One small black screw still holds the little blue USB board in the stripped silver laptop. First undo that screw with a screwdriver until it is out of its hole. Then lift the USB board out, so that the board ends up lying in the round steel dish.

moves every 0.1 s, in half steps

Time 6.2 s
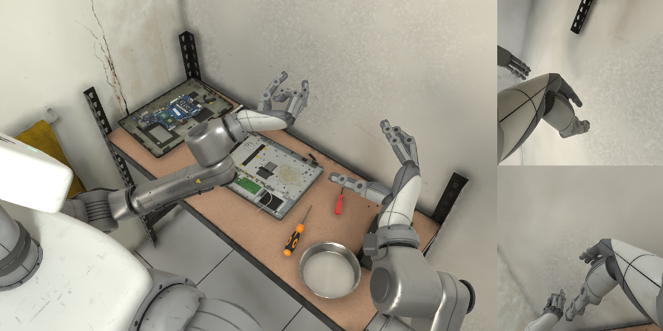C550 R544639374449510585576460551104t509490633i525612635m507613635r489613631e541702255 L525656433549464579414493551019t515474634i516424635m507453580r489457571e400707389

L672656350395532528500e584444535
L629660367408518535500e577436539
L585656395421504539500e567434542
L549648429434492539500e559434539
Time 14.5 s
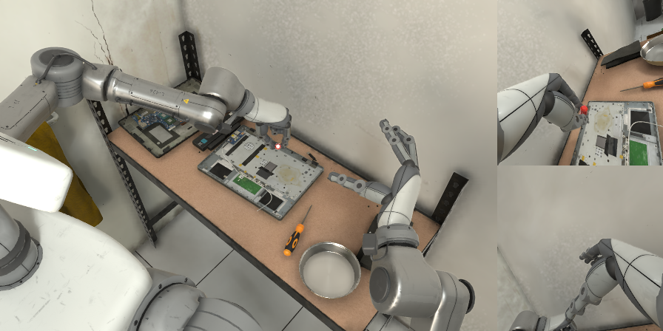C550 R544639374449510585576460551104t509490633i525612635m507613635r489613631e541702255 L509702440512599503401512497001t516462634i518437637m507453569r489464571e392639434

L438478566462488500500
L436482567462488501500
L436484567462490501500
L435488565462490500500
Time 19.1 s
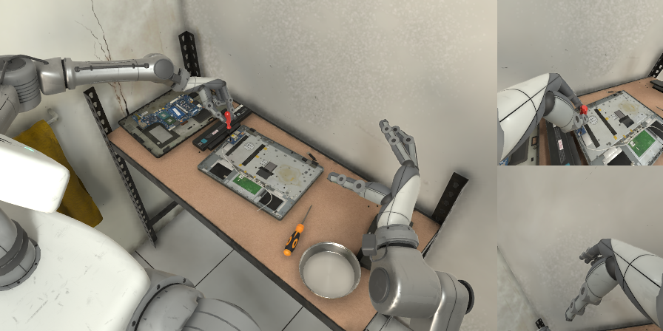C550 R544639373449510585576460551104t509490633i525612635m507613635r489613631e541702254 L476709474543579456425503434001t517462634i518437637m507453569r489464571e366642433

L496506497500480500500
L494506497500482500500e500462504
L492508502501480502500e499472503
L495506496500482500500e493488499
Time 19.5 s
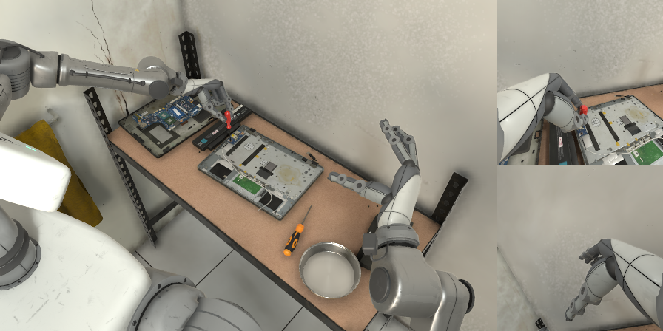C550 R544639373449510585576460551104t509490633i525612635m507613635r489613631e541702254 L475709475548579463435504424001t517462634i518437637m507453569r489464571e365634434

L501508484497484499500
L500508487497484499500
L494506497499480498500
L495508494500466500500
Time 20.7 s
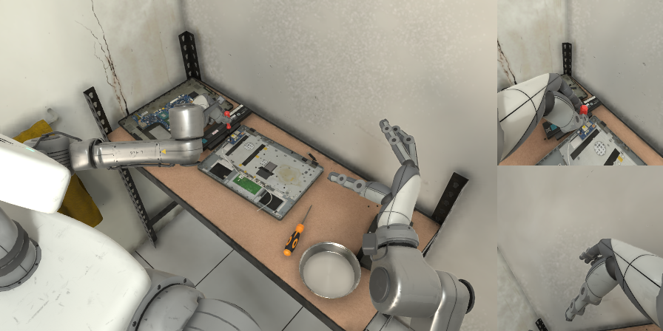C550 R544639374449510585576460551104t509490633i525612635m507613635r489613631e541702255 L475709472551578536555503416001t517462634i518437637m507452569r489464571e379687415

L510504488501400502500e672526453
L512502492501402502500e680514438
L511500494500410500500e686512408
L508502494498420501500e681494397
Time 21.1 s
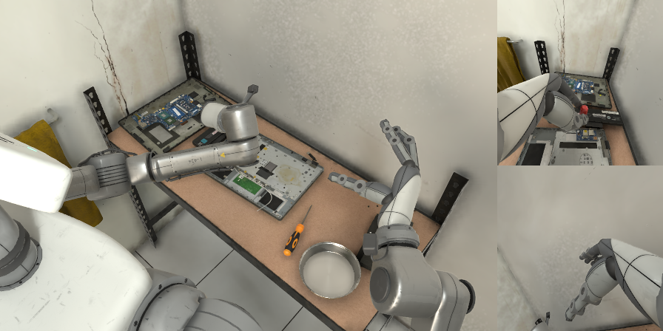C550 R544639374449510585576460551104t509490633i525612635m507613635r489613631e541702255 L476709473517578560595502470001t517462634i518437637m507452569r489464571e415691402

L504506491499440503500e644472421
L504502491502460504500e594460456
L500496496501478502500e552470479
L496490497
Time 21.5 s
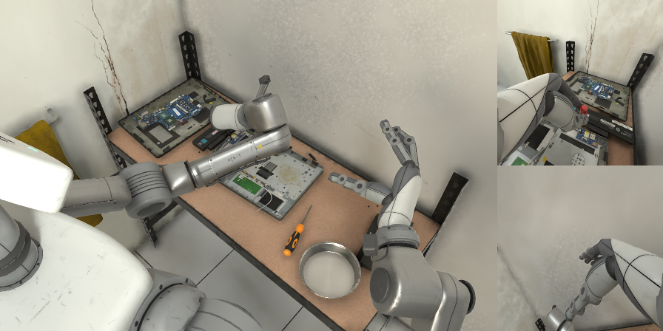C550 R544639373449510585576460551104t509490633i525612635m507613635r489613631e541702254 L476709471496579561600503502001t517462634i518437637m507452569r489464571e436685391

L497490499
hold
hold
hold
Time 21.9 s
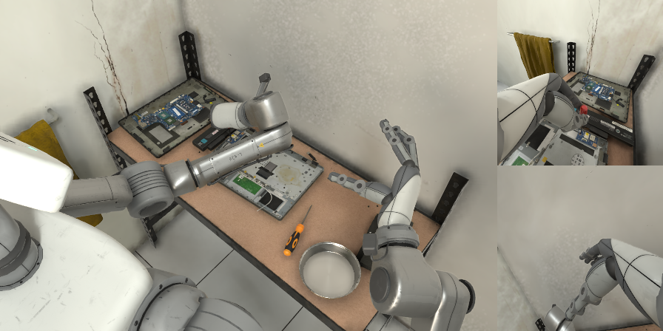C550 R544639373449510585576460551104t509490633i525612635m507613635r489613631e541702254 L476708471496579561600503502001t517462634i518437637m507452569r489464571e436685391

L496494500500514500500
L493490499500532500500e451538510
L488490502502554499500e403552530
L486492503502572499500e370554541
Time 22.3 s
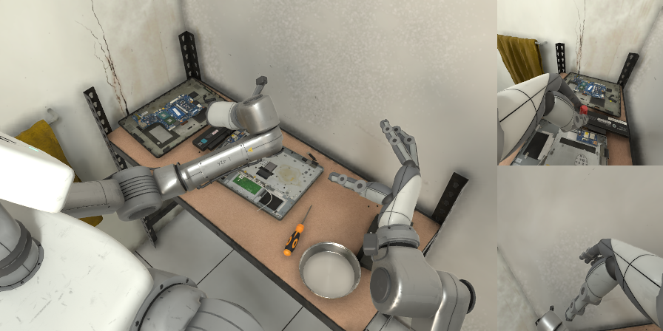C550 R544639373449510585576460551104t509490633i525612635m507613635r489613631e541702255 L476707472509579561598503480001t517462634i518437637m507452569r489464571e425692393

L484498504500590500500e347550539
L487500505498604501500
L489500508500610500500
L489496510499610498500
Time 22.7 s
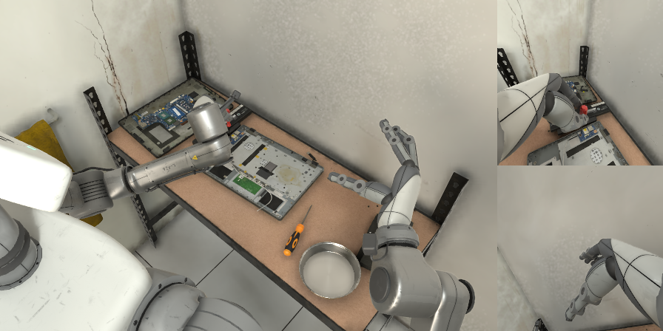C550 R544639373449510585576460551104t509490633i525612635m507613635r489613631e541702254 L475707472546579540561504421001t517462634i518437637m507452569r489464571e392701400

L492496511499612498500
L495496512499610498500e361442554
L496494513500604496500e385412569
L496492513498596496500e417390575
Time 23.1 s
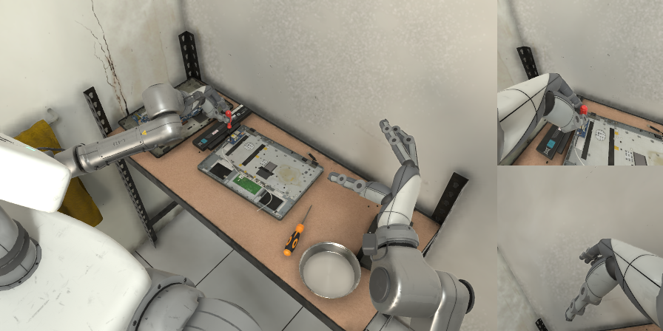C550 R544639374449510585576460551104t509490633i525612635m507613635r489613631e541702254 L476708472560580494486503401001t517462634i518437637m507452569r489464571e365690411

L496492513498588496500e456384572
L497490515498582496500e500402561
L501490515499578498500e542422550
L506490512499578498500
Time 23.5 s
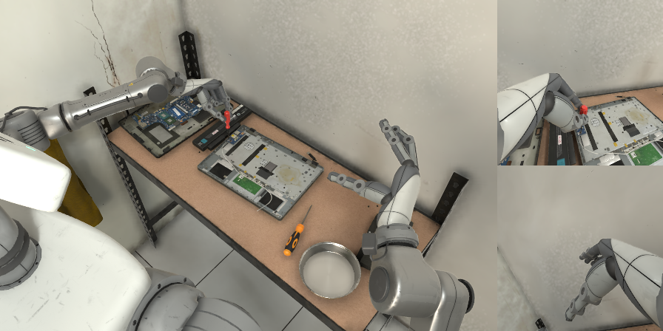C550 R544639374449510585576460551104t509490633i525612635m507613635r489613631e541702254 L475708473545579460432502427001t517462634i518437637m507452569r489464571e363671423

L510488511499580498500
L509488504501568497500
L506488499501550497500
L503492496499528498500
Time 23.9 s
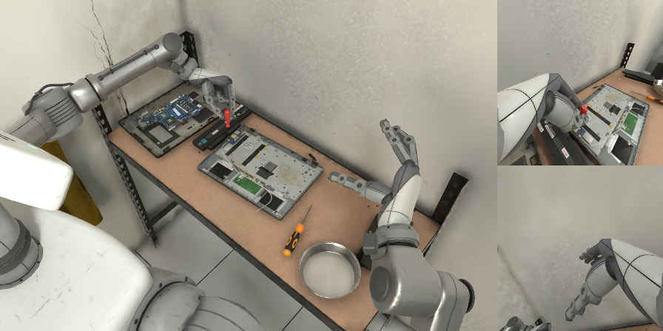C550 R544639374449510585576460551104t509490633i525612635m507613635r489613631e541702254 L476707474523579443406504467001t517462634i518437637m507452569r489464571e385661429

hold
hold
hold
L500504500
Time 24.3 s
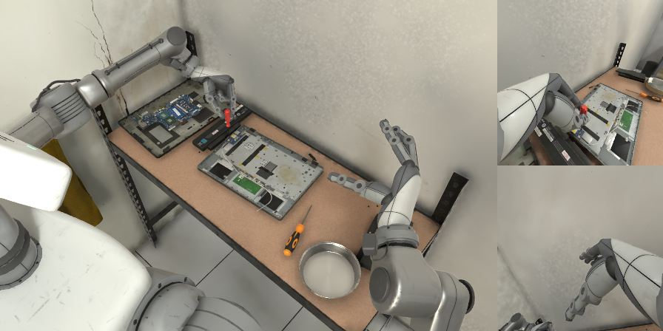C550 R544639374449510585576460551104t509490633i525612635m507613635r489613631e541702254 L476707474521579442404504471001t517462634i518437637m507452569r489464571e388660429

L500510500
L499512498
L499512498500498500500
L496508497500488500500
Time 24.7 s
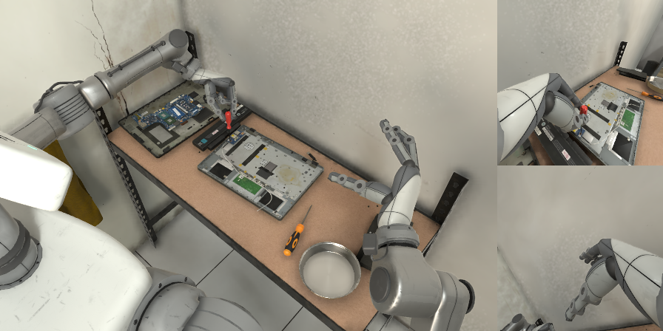C550 R544639374449510585576460551104t509490633i525612635m507613635r489613631e541702254 L476709474521579442404504471001t517462634i518437637m507452569r489464571e390661429

L494506497501472502500
L489506497501452502500
L486508494500436500500
L486508491500428500500
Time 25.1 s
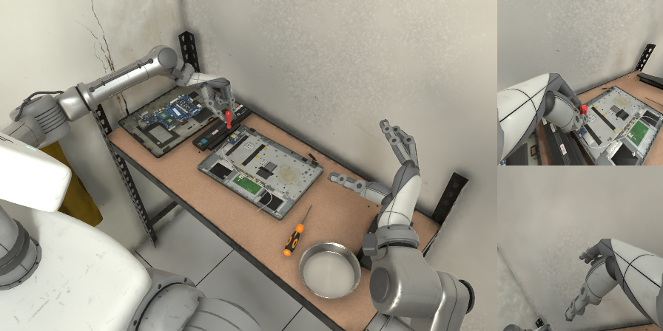C550 R544639373449510585576460551104t509490633i525612635m507613635r489613631e541702254 L476709475537579452418503443001t517462634i518437637m507452569r489464571e371667426

L491508487499428498500
L495508482499430498500
L497506481501428497500
L498504483501422497500
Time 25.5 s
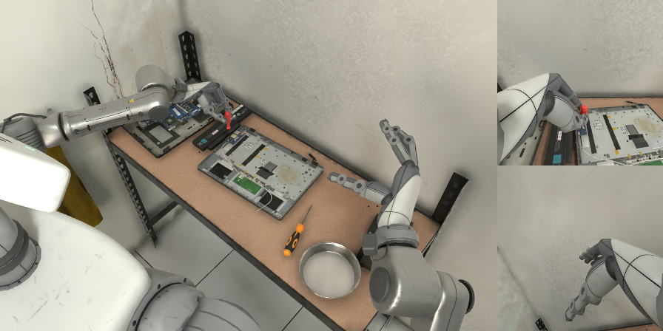C550 R544639374449510585576460551104t509490633i525612635m507613635r489613631e541702254 L475709473556579476458503409001t517462634i518437637m507452569r489464571e359678418

L499504485501414497500
L500504487502408499500
L502504486502404499500
L503504485502402499500e630556446
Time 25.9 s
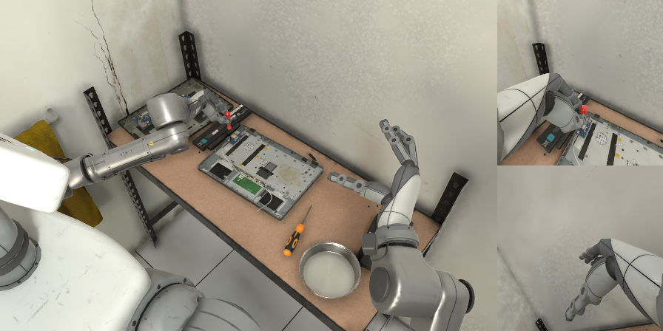C550 R544639374449510585576460551104t509490633i525612635m507613635r489613631e541702254 L475709472560579515520503402001t517462634i518437637m507452569r489464571e374699403

L506504486500400500500e642528457
L507502487501400502500e652504466
L510502488501402502500e657482472
L511504492501404502500e656458480
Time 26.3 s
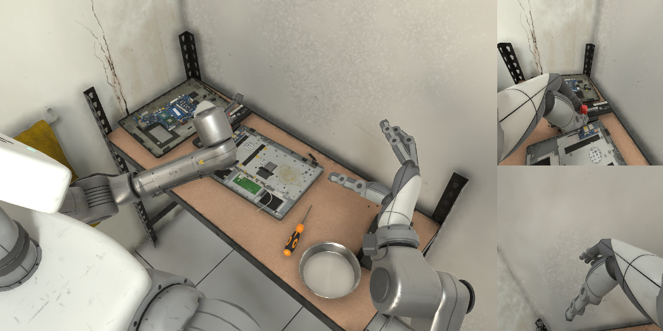C550 R544639373449510585576460551104t509490633i525612635m507613635r489613631e541702255 L476709472536578551580503439001t517462634i518437637m507452569r489464571e404702396

L512504492499410503500e638436496
L509500495499418503500e628426490
L504500498500436500500e614438477
L503502496500456500500e587450473
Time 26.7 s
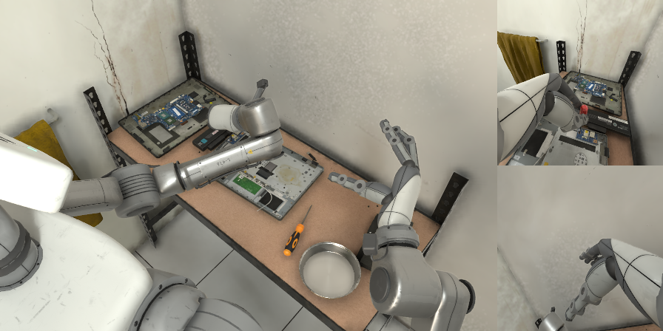C550 R544639374449510585576460551104t509490633i525612635m507613635r489613631e541702255 L477709471502579562600503493001t517462634i518437637m507452569r489464571e430689393

L500496496500476500500
L498488496498492501500e526484489
L496486500500510500500e494510497
L493488499500526500500e458532506
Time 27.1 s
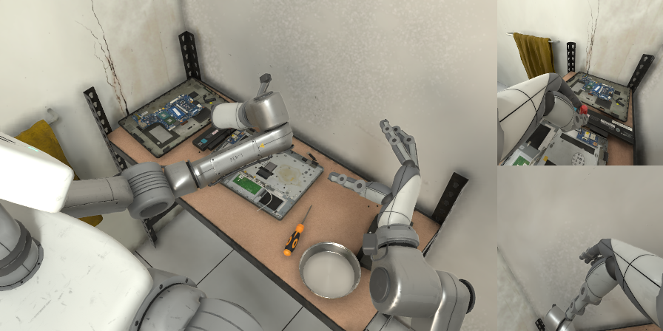C550 R544639374449510585576460551104t509490633i525612635m507613635r489613631e541702255 L477708471498579561600503500001t517462634i518437637m507452569r489464571e436686390

L488488502502548499500e413550527
L488490504502570499500e377556537
L486496503500590500500e348554541
L485500506500602500500e334542537
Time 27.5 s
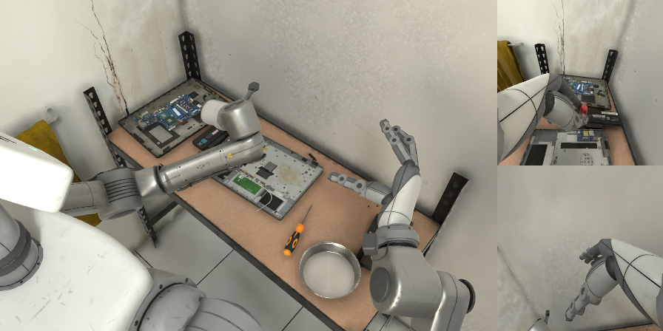C550 R544639374449510585576460551104t509490633i525612635m507613635r489613631e541702255 L476706472526579556589503454001t517462634i518437637m507452569r489464571e411697397

L486500507500608500500e337532524
L489498508500610500500e343510523
L492496511499612498500e348480536
L493496513499612498500e358448552
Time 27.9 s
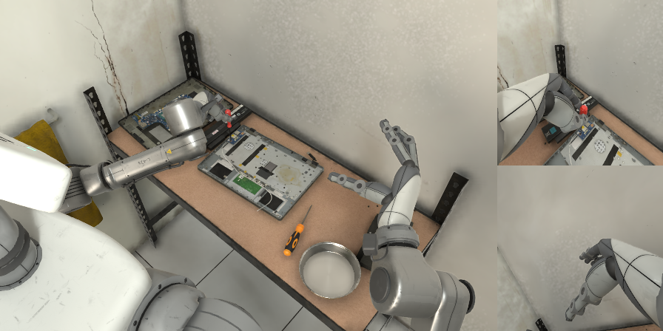C550 R544639373449510585576460551104t509490633i525612635m507613635r489613631e541702254 L476707472557580520529503404001t517462634i518437637m507452569r489464571e379699403

L495494512501606497500e382420564
L498492513500598496500
L498492513498590496500
L497492515498582496500e490398564
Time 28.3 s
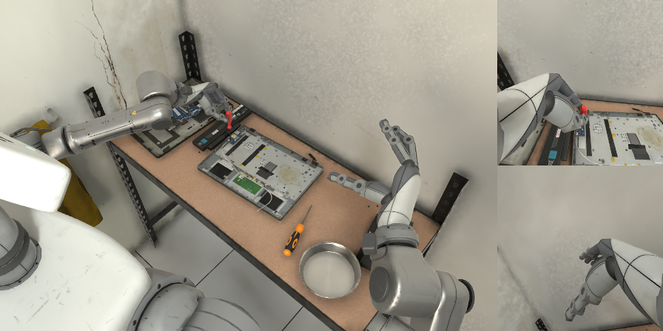C550 R544639374449510585576460551104t509490633i525612635m507613635r489613631e541702254 L476708472556580476457503410001t517462634i518437637m507452569r489464571e360680418

L498492517499578498500e534420552
L505492513499578498500e575436544
L508488511499580498500e615444539
L509488504499570498500
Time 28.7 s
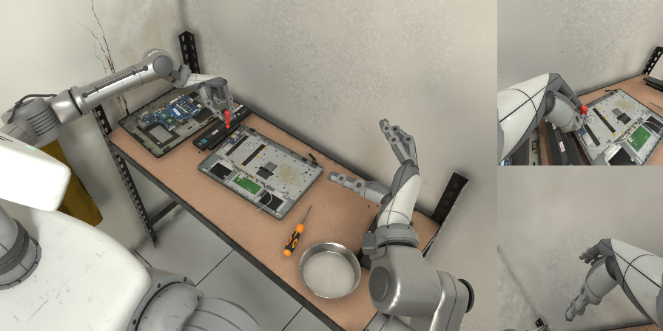C550 R544639374449510585576460551104t509490633i525612635m507613635r489613631e541702254 L475708474534579450415503447001t517462634i518437637m507452569r489464571e373666427

L509488500499554498500
L505490497500532500500
L501494497500514500500
hold
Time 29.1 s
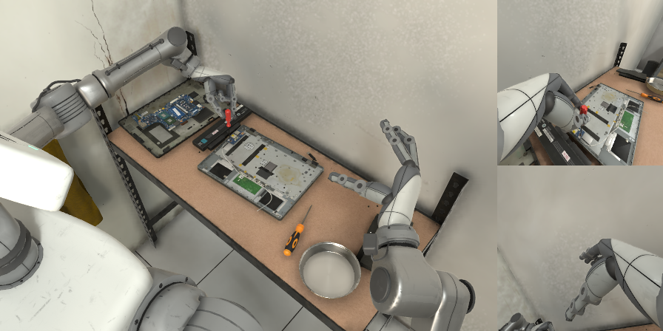C550 R544639374449510585576460551104t509490633i525612635m507613635r489613631e541702254 L476707474520579442404503471001t517462634i518437637m507452569r489464571e388660429

hold
L499496498
hold
hold
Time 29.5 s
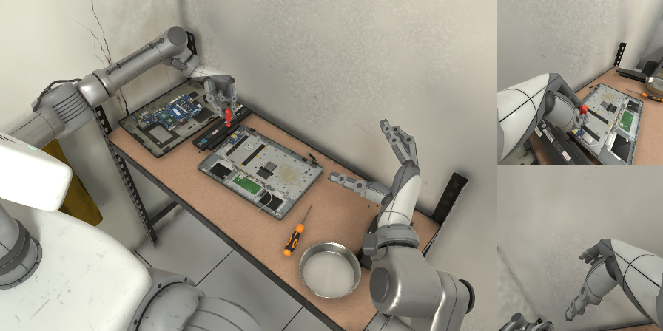C550 R544639374449510585576460551104t509490633i525612635m507613635r489613631e541702254 L476707474520579442404503471001t517462634i518437637m507452569r489464571e389660429

L498496496
hold
hold
L497500499
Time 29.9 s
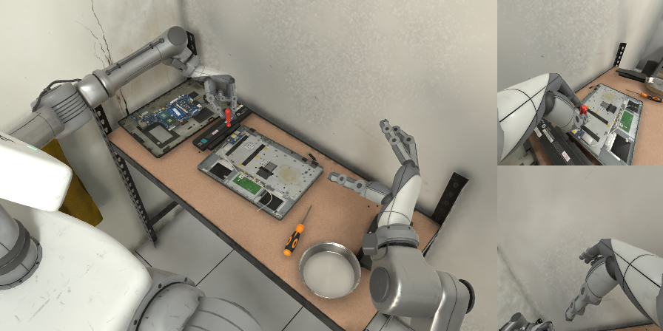C550 R544639374449510585576460551104t509490633i525612635m507613635r489613631e541702254 L476706474520579442404503471001t517462634i518437637m507452569r489464571e389660429

L499504498
L501510497
L501512497
L499512498500498500500
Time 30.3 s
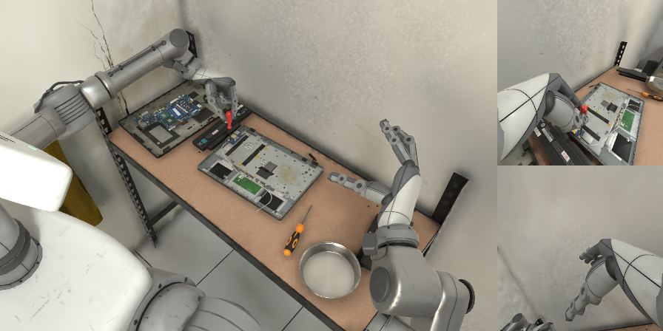C550 R544639374449510585576460551104t509490633i525612635m507613635r489613631e541702254 L477709474520579442404503471001t517462634i518437637m507452569r489464571e390661429

L496508500500488500500
L493504499500472500500
L487506498500452500500
L486506494500436500500
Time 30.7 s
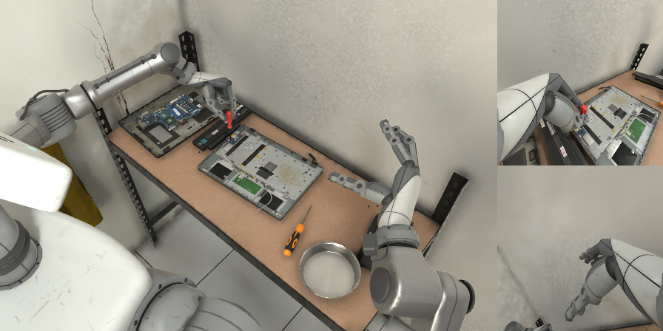C550 R544639373449510585576460551104t509490633i525612635m507613635r489613631e541702254 L476709475534579449415503448001t517462634i518437637m507452569r489464571e378665427

L486506491500428500500
L491506487500426500500
L495506482501426497500
L497506481501426497500
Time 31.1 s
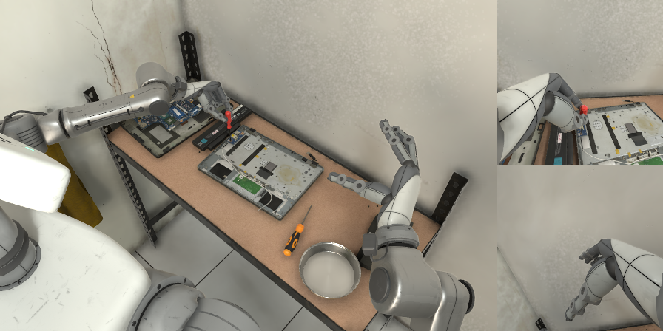C550 R544639373449510585576460551104t509490633i525612635m507613635r489613631e541702254 L476709473555579474453503412001t517462634i518437637m507452569r489464571e360674421

L498506483501422497500
L497506486499414498500
L497504486499406498500
L500504487502402499500
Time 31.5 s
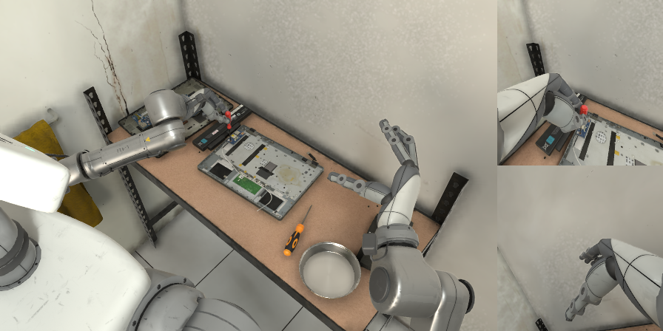C550 R544639374449510585576460551104t509490633i525612635m507613635r489613631e541702254 L475709473561579511514503401001t517462634i518437637m507452569r489464571e369696406

L502504486503402501500e629552449
L506504486501402502500e640524461
L509504486500402500500e650500467
L510504488498402501500e657478472
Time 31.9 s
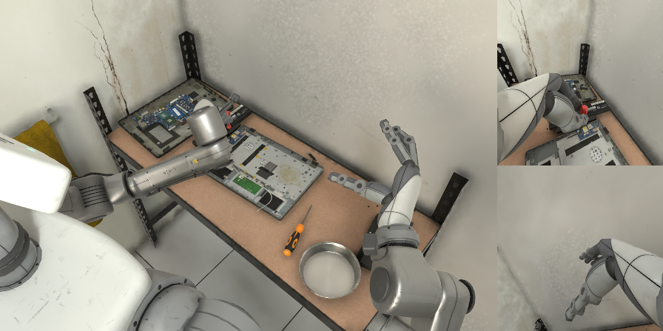C550 R544639373449510585576460551104t509490633i525612635m507613635r489613631e541702255 L476709472540578548575503434001t517462634i518437637m507452569r489464571e397703397

L511504490499402503500e656456480
L511504490499410503500e638436496
L508502494501422502500e627430488
L504502498500440500500e610440472
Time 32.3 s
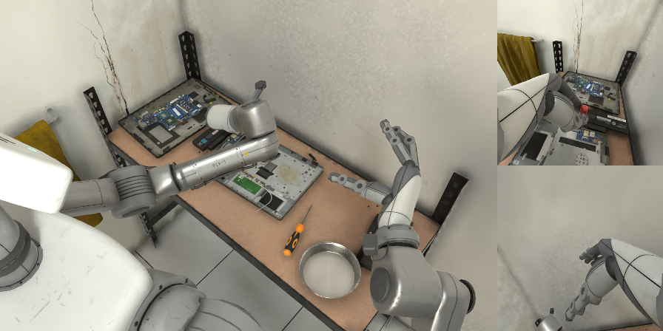C550 R544639374449510585576460551104t509490633i525612635m507613635r489613631e541702254 L476709471505578562599503488001t517462634i518437637m507452569r489464571e425692394

L503502496498458501500e587450473
L500496496498476501500
L498490496500492500500e524486490
L496486500500512500500e491512496
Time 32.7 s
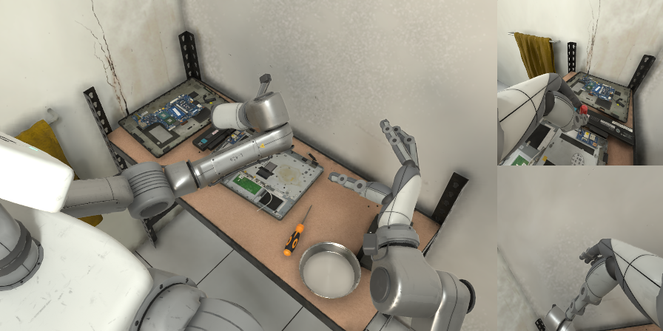C550 R544639374449510585576460551104t509490633i525612635m507613635r489613631e541702254 L477708471496579561600503501001t517462634i518437637m507452569r489464571e437685390

L493488499500528500500e455534508
L488488502502550499500e407552530
L487492505500572500500e374556539
L485496506500590500500e349552538
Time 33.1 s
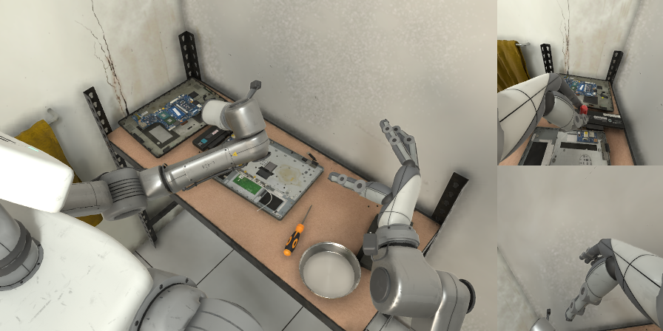C550 R544639374449510585576460551104t509490633i525612635m507613635r489613631e541702254 L476706472522579558592504460001t517462634i518437637m507452569r489464571e419695395

L487498505500602500500e335542534
L488500506500610500500e338532523
L489498510499612498500e344510525
L493496513499612498500e350478537
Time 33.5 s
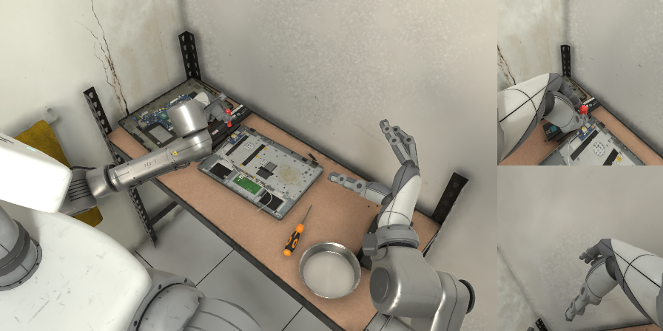C550 R544639373449510585576460551104t509490633i525612635m507613635r489613631e541702254 L476707472555580525536503407001t517462634i518437637m507452569r489464571e386701401

L496496513499610498500e361444554
L498494513501604497500e387418565
L498494513500598496500
L498492513498590496500e452386572
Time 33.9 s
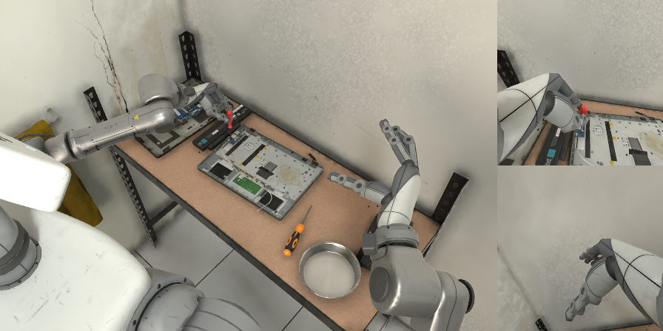C550 R544639374449510585576460551104t509490633i525612635m507613635r489613631e541702254 L476708472557580480464503407001t517462634i518437637m507452569r489464571e362686414

L498492514499582498500e497402563
L501492515499578498500e537420553
L506490512499578498500e576436546
L509486509499580498500
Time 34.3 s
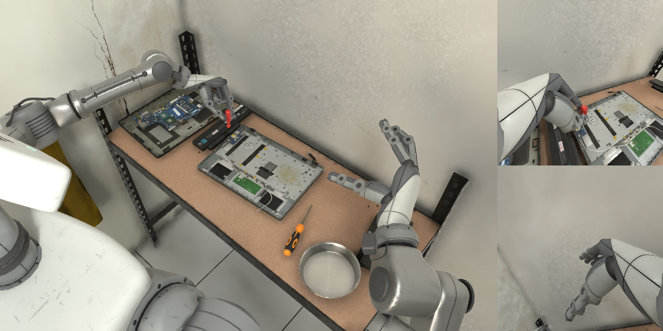C550 R544639374449510585576460551104t509490633i525612635m507613635r489613631e541702254 L476708474537579452419503442001t517462634i518437637m507452569r489464571e368669425

L508488503499570498500
L507490501499552498500
L504492498499530498500
hold
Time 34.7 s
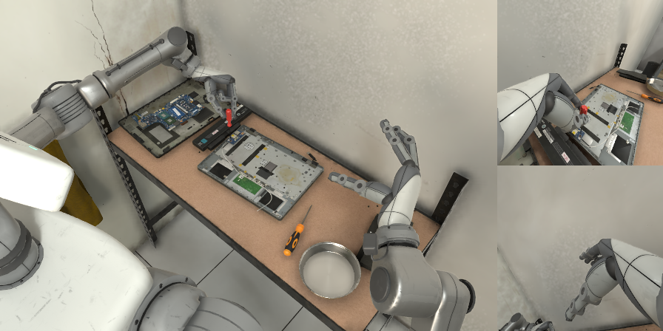C550 R544639374449510585576460551104t509490633i525612635m507613635r489613631e541702254 L477706474521578442404504471001t517462634i518437637m507452569r489464571e388661429

hold
hold
L499504498
L501512497
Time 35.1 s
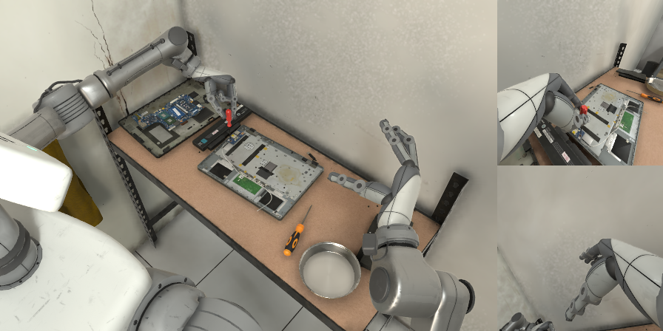C550 R544639374449510585576460551104t509490633i525612635m507613635r489613631e541702254 L477707474521579442404504471001t517462634i518437637m507452569r489464571e389660429

L500514496
L496510497501498502500
L495506498501486502500
L493504499500472500500
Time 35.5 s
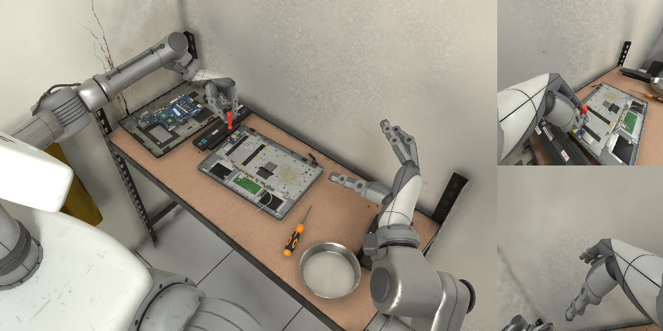C550 R544639374449510585576460551104t509490633i525612635m507613635r489613631e541702254 L477709474522579443405503468001t517462634i518437637m507452569r489464571e387662428

L490506498500452500500
L488506495500436500500
L486506491500428500500
L489506488501426497500
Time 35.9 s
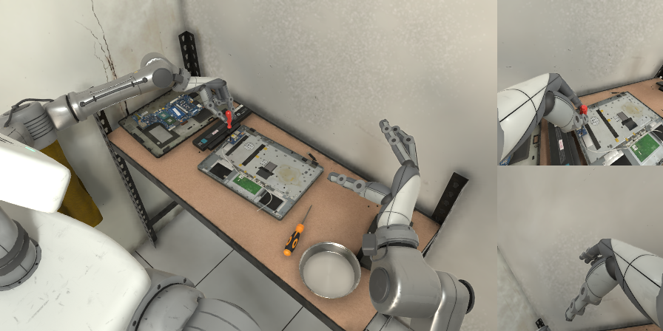C550 R544639373449510585576460551104t509490633i525612635m507613635r489613631e541702254 L476709474545580460432502427001t517462634i518437637m507452569r489464571e366669425

L494506485501426497500
L498506483501424497500
L499506485501420497500
L497506486501412497500
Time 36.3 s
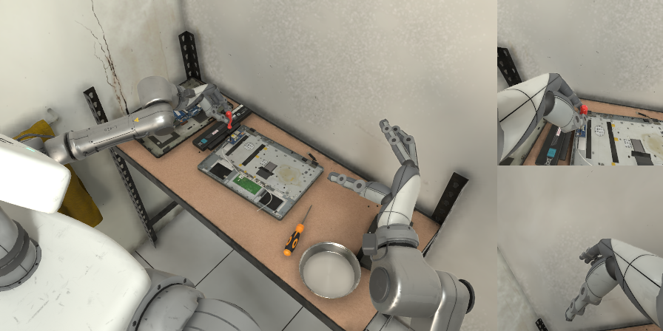C550 R544639374449510585576460551104t509490633i525612635m507613635r489613631e541702254 L476709473560579491481504402001t517462634i518437637m507452569r489464571e362686414

L497504486499404498500
L500504487500402500500
L502504487500400500500e632548447
L504504487501400502500e641520458
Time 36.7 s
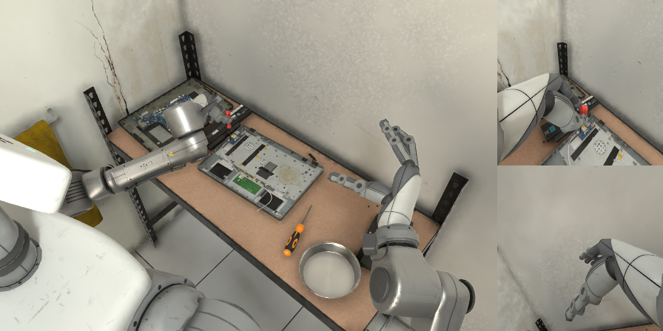C550 R544639374449510585576460551104t509490633i525612635m507613635r489613631e541702254 L475709473553579532549503413001t517462634i518437637m507452569r489464571e383702400

L507504487501402502500e648496468
L510504488501402502500e655476473
L511504490499404503500e651452482
L509504491498412501500e632432499
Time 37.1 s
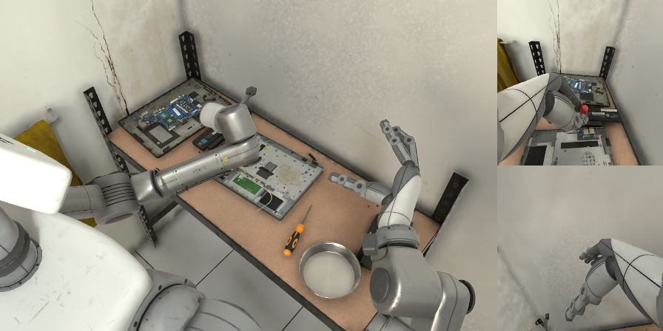C550 R544639373449510585576460551104t509490633i525612635m507613635r489613631e541702254 L476709472520579558593503464001t517462634i518437637m507452569r489464571e414698394

L506502495500422500500e622428491
L504502498501440502500e608440478
L504502495499460503500e584452475
L500496496498480501500
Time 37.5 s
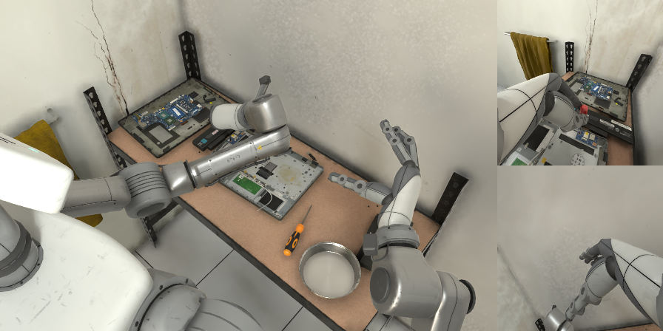C550 R544639373449510585576460551104t509490633i525612635m507613635r489613631e541702254 L476709471497578562600504500001t517462634i518437637m507452569r489464571e435686391

L496488497e520488490
L496486500500512500500e487512498
L495488498500530500500e451534510
L489490501502554499500e403552530
